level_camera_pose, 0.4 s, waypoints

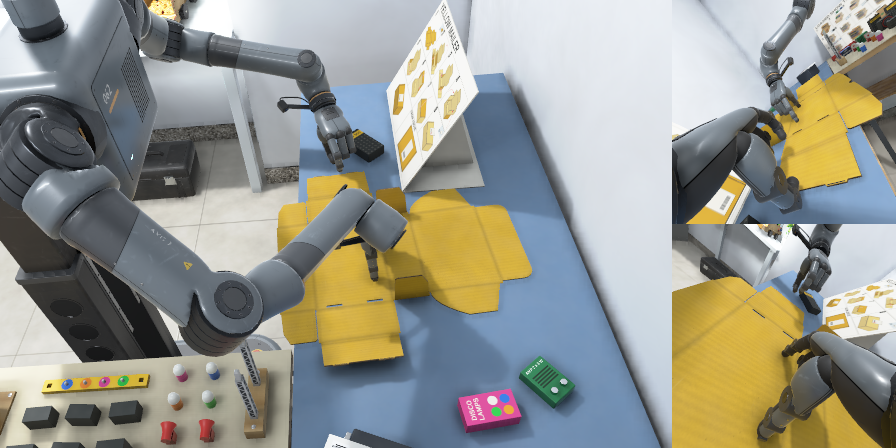R 5 918 781, 0 100 1, -2 -1 100, 68, tips 17 -11 122, 29 103 124, 6 44 75, -13 40 67. L -63 881 1029, 17 91 -38, -36 42 83, 38, tips 17 -9 114, 27 -83 116, 6 -44 75, -13 -40 67. Base. Camera 932, -6 72 69, 100 8 0
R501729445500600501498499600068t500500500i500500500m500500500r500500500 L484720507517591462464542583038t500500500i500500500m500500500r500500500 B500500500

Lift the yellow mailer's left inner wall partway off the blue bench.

R501733444500600500498500600054t502518504i498485503 L485727507517591462464541583037i500499500
